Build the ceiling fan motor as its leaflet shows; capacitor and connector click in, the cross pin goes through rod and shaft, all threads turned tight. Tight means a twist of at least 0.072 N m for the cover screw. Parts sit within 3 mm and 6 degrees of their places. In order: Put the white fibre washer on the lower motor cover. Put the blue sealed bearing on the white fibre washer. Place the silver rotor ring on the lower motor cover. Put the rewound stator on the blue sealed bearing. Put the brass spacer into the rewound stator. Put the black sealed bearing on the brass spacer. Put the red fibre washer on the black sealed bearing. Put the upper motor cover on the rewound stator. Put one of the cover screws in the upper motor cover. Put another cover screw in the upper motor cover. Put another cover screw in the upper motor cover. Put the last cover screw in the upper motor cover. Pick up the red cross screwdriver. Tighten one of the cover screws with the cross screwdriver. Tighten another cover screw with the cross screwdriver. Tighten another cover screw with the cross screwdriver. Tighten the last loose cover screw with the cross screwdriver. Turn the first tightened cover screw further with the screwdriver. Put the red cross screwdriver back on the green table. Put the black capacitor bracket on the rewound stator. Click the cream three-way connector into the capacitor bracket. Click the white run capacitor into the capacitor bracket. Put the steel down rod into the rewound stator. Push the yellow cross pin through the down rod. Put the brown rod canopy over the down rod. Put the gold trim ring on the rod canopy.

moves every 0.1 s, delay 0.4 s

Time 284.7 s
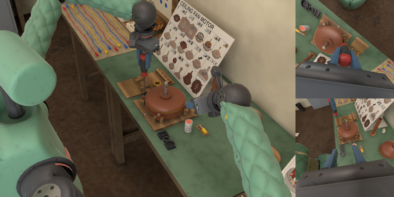C540 R537679460466564569590500544046e557662297 L496688524499600500426499568029e399645603

L502483495500478500500
L504484491500466500500e508484494
L506487488500456499500e509480492
L507490486500448499500e510478491
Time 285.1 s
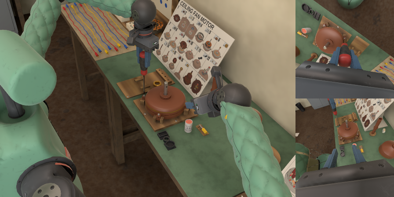C540 R537679460466564569590500544046e557662297 L495684524499600500426500567029e398643602

L506493485500445499500e511479491
L506495486500443499500e510479490
L506496486500443499500e510478489
L506496486500443499500e510478488
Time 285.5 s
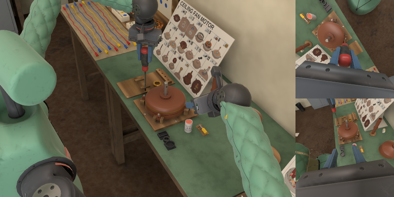C540 R537679460466564569590500544046e557662297 L497679520500600499402500522029e400635599

L507496486500442499500e510475487
L506497487500442499500e510476486
L506498487499443499500e510475485
L506499487499443499500e511475484
